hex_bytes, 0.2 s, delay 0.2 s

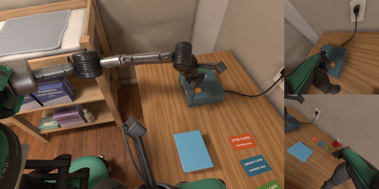R 68 371 27, 0 100 0, 99 0 15, 96, tips 15 -12 123, 21 106 124, 4 106 125, -13 107 122, -28 104 102. L 167 513 399, 5 97 -23, -54 -17 -82, 51, tips 15 -2 124, 15 -92 125, 6 -44 75, -10 -40 66, -21 -39 60. Camera 625, -7 79 61, 100 9 0

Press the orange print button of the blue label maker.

8008008008008008000008008008008008008008008008008008008008008008008067EC86180080080078D800800800800800800800800800800800800800800800
